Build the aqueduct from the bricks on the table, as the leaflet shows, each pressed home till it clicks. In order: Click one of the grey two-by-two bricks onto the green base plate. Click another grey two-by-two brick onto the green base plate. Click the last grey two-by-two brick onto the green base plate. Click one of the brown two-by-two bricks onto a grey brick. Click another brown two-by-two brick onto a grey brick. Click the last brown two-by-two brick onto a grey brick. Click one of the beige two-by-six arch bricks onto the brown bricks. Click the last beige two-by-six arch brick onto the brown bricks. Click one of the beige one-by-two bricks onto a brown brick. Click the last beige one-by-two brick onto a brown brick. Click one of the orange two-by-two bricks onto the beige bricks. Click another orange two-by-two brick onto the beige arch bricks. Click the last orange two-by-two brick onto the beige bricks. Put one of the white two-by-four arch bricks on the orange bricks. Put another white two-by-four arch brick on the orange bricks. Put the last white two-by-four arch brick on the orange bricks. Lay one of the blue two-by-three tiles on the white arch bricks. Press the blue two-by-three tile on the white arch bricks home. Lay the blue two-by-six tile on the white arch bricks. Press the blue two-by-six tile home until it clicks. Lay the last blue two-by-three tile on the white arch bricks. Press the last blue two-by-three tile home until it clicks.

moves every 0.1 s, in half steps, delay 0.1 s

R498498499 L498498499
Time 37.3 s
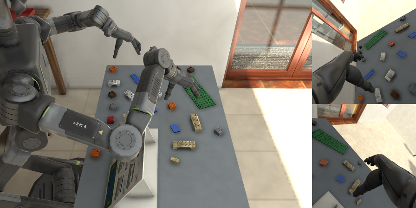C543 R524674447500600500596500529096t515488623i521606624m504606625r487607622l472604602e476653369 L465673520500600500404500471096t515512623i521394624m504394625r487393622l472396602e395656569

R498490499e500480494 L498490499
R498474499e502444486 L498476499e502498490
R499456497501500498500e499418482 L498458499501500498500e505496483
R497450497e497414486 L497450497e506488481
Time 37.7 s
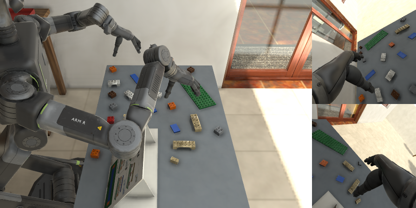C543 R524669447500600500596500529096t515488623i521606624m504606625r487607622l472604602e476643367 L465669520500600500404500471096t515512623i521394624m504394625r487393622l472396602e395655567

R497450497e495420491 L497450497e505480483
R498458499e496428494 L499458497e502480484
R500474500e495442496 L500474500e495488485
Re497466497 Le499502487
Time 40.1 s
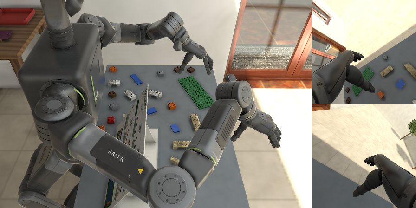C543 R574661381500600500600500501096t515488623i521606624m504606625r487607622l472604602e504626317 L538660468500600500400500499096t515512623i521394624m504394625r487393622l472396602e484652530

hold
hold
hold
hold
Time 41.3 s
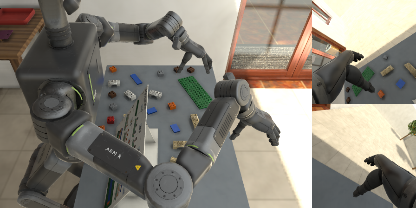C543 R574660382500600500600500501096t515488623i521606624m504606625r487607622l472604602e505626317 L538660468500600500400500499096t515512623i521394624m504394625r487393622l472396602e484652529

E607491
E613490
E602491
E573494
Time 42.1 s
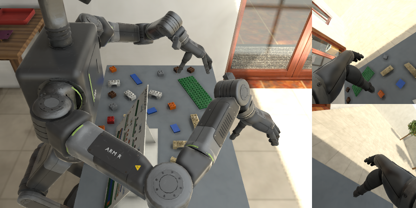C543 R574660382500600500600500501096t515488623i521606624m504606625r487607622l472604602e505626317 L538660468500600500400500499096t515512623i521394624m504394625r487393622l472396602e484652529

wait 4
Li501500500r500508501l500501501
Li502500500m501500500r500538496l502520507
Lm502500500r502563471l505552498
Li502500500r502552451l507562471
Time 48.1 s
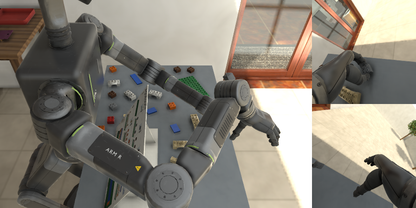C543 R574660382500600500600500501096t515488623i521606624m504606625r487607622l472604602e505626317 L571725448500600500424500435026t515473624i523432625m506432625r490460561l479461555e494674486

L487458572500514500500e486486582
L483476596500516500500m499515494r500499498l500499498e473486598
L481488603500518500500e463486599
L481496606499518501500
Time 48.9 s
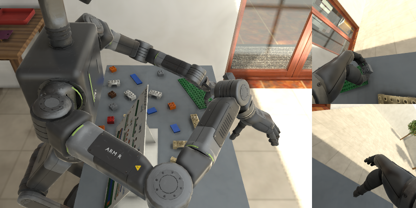C543 R574660382500600500600500501096t515488623i521606624m504606625r487607622l472604602e505626317 L565716483500600500412500453026t515473624i523432625m506432625r490459556l478459551e480668521

L486518576500516500500e460474554
L491526545499510499500
L496532516499506499500
L497522500500502500500
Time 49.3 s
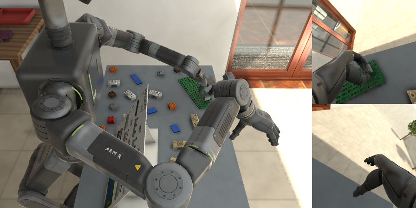C543 R574660382500600500600500501096t515488623i521606624m504606625r487607622l472604602e505626317 L562721499501600499407500463026t515473624i523432625m506432625r490457556l478458551e471664531

hold
hold
hold
hold
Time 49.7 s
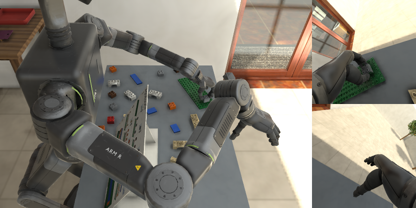C543 R574660382500600500600500501096t515488623i521606624m504606625r487607622l472604602e505626317 L562723499500600499407500463026t515473624i523432625m506432625r490457556l478458551e471664531

hold
L500498497
hold
L499496499
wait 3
L499498499
hold
hold
L499496490504500501500
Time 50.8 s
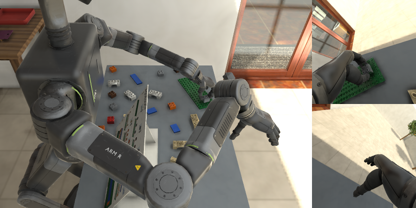C543 R574660382500600500600500501096t515488623i521606624m504606625r487607622l472604602e505626317 L562723499500600499407500463026t515473624i523432625m506432625r490457556l478458551e471664531

L499496482507500504500
L499496484506500503500
hold
hold
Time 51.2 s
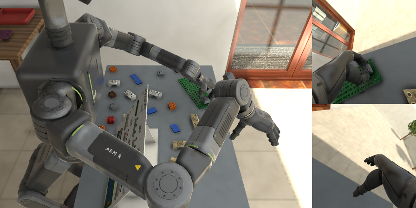C543 R574660382500600500600500501096t515488623i521606624m504606625r487607622l472604602e505626317 L562723496499600503407500463026t515473624i523432625m506432625r490457556l478458551e473665529

hold
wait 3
L496500501
L496502504499500499500
L497502503
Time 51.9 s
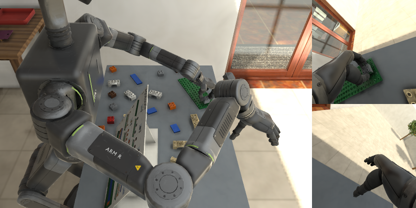C543 R574660382500600500600500501096t515488623i521606624m504606625r487607622l472604602e505626317 L562723497499600502407500463026t515473624i523432625m506432625r490457556l478458551e472665529

hold
L499500499
L499502499
L499506499
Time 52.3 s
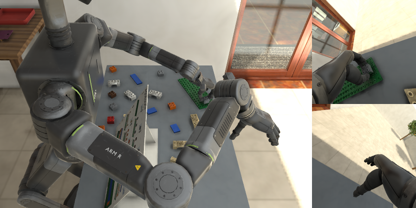C543 R574660382500600500600500501096t515488623i521606624m504606625r487607622l472604602e505626317 L562724497499600502407500463026t515473624i523432625m506432625r490457556l478458551e472665529

L499510499
L497512500
L497516500
hold
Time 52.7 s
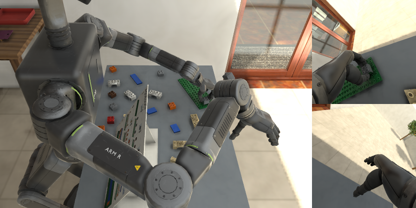C543 R574660382500600500600500501096t515488623i521606624m504606625r487607622l472604602e505626317 L562725497500600502407500463026t514473624i523433625m506432625r490457556l478458551e472665529

hold
hold
L497502500t501484496i500507499m500508498
L496496499t500499500i500500501m500501500
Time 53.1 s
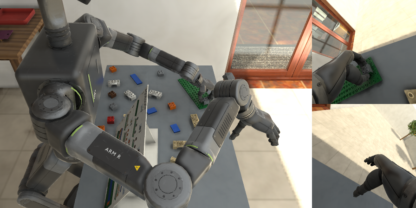C543 R574660382500600500600500501096t515488623i521606624m504606625r487607622l472604602e505626317 L562725497500600502407500463026t514473624i523433625m506433625r490457556l478458551e472666529

L497496500t500501500i500499500m500499500
Lt500501499i500499499m500499499
Lt500501499i500498499m500498499
Lt500502500i500497500m500497500
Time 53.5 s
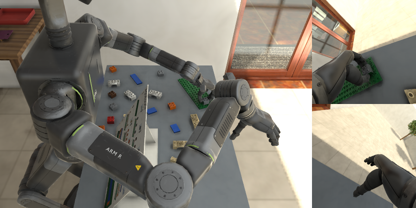C543 R574660382500600500600500501096t515488623i521606624m504606625r487607622l472604602e505626317 L562725497499600502407500463031t514476624i524430625m506430625r490457556l478458551e472666529

Lt500510500i500491500m500492500r500502504l501502502
Lt501514501i500486501m500487501l500501503
Lt501513500i500487500m500488500r500502507l501502505
L499494499i500493500m500492500l500500504
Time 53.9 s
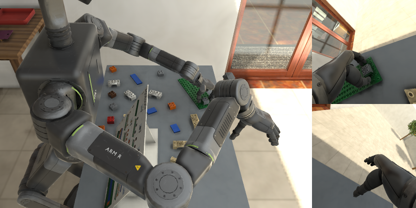C543 R574660382500600500600500501096t515488623i521606624m504606625r487607622l472604602e505626317 L562725497499600502407500463053t515487624i524419625m506420625r490459559l478459554e472666529

L499474501500502500500t500503500r500500504l500500502
L500450508500506500500r500500502l500500502
L506452540500522500500r500500502
L511468576500538500500
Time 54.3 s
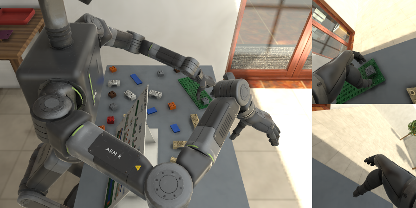C543 R574660382500600500600500501096t515488623i521606624m504606625r487607622l472604602e505626317 L562719498499600502406500467062t515492624i524415625m506415625r490459564l478460557e472664531

L505482602499548501500r500500501l500500501
L498486606497550500500e467438549
L487490606499548499500
L476492606499548499500
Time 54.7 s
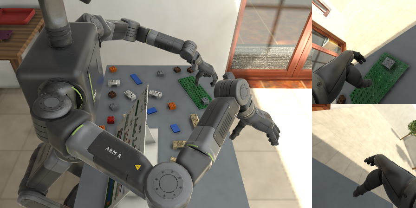C543 R574660382500600500600500501096t515488623i521606624m504606625r487607622l472604602e505626317 L563715519499600501400499501062t515492624i524415625m506415625r490459566l478460559e466653541

L463494599499548499500l501501501
L456492592500546500500
L443494582500546500500
L432498576500548500500
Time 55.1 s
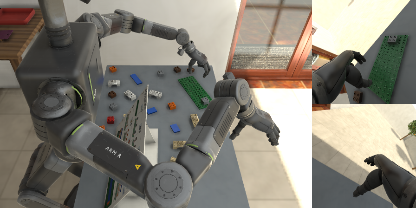C543 R574660382500600500600500501096t515488623i521606624m504606625r487607622l472604602e504626317 L553715542500600501407499538062t515492624i524415625m506415625r490459566l479461560e458644547

L421498568499550499500
L414498555499550499500
L405498546500552500500e469480514
L401500534499550501500e472476514
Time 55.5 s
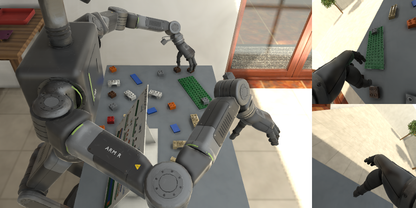C543 R574660382500600500600500501096t515488623i521606624m504606625r487607622l472604602e504626317 L538715553501600501424500565062t515492624i524415625m506415625r490459566l479461560e452642549

L398502522500550503500
L394504512500550503500
L400506501499550501500
L410508494499548501500
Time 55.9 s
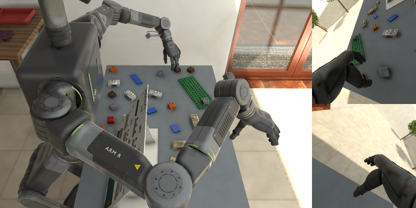C543 R574660382500600500600500501096t515488623i521606624m504606625r487607622l472604602e505626317 L516716558501600500452500588062t515492624i524415625m506415625r490459566l479461560e445636552

L435516491500540503500
L462524493500530503500
L484520493500516503500
L496508496501506501500
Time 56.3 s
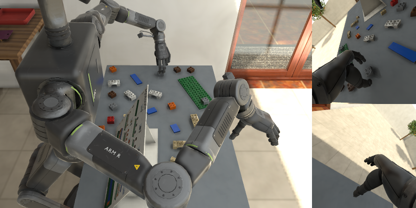C543 R574660382500600500600500501096t515488623i521606624m504606625r487607622l472604602e505626317 L505720557500600500476501597062t515492624i524415625m506415625r490459566l479461560e442634553

hold
hold
L504502496
L510510496
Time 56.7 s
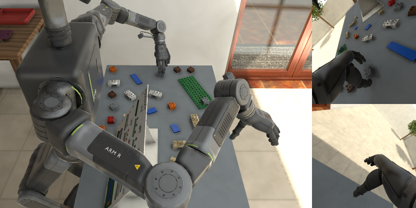C543 R574660382500600500600500501096t515488623i521606624m504606625r487607622l472604602e505626317 L505721557500600500477500597062t515492624i524415625m506415625r490459566l479461560e442635553

L508518497
L504522499
L500520497
L497514497
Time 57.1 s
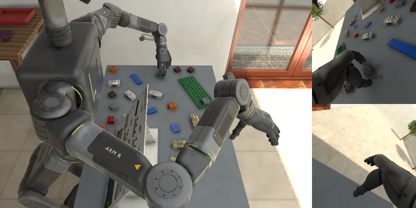C543 R574660382500600500600500501096t515488623i521606624m504606625r487607622l472604602e505626317 L507725556500600500477500597062t515492624i524415625m506415625r490459566l479461560e445640552

L497506500
hold
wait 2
Lt500494500i500506500m500505500
Lt500489500i500512500m500511500
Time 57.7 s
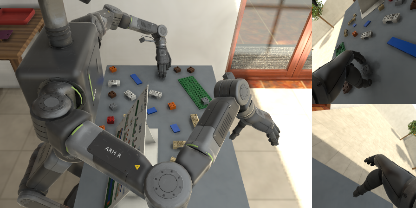C543 R574660382500600500600500501096t515488623i521606624m504606625r487607622l472604602e505626317 L507727556500600500477500597062t515492624i524415625m506415625r490459566l479461560e445641551

Lt500488500i500512500m500512500
Lt500489500i500512500m500512500
Lt500490500i500511500m500511500
Lt500490500i500510500m500511500
